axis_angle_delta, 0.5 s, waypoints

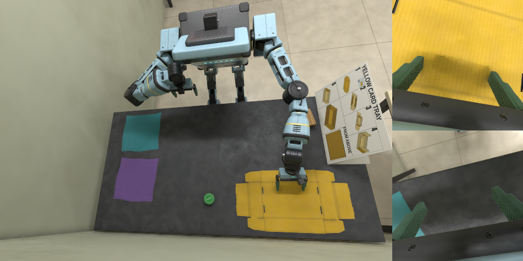R 313 -189 984, 0 0 -100, 0 100 0, 110. L 808 334 828, 57 1 -82, 1 -100 0, 109. Base. Camera 944 117 2036, -35 -21 -91, -3 98 -21

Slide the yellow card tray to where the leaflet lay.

right position: 0.0 0.0 0.0
left position: 0.0 0.0 -0.3
